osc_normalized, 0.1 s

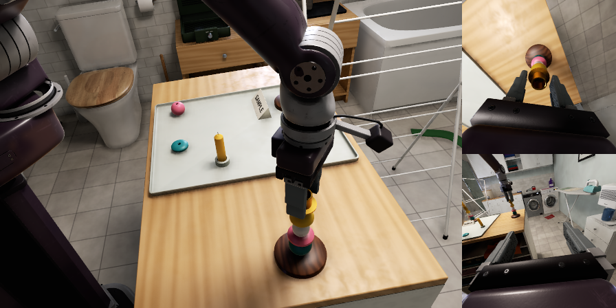R 231 -238 182, 70 71 -7, 71 -70 2, 94. L 493 409 163, 0 -1 -100, 25 -97 1, 47. Base. Camera 693 110 565, -58 49 -65, 70 70 -10

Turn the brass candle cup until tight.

[0.000, 0.000, 0.000, 0.000, 0.000, 0.000, -1.00, 0.001, 0.001, 0.002, 0.000, 0.001, 0.003, 0.80, 0.000, 0.000, 0.000]
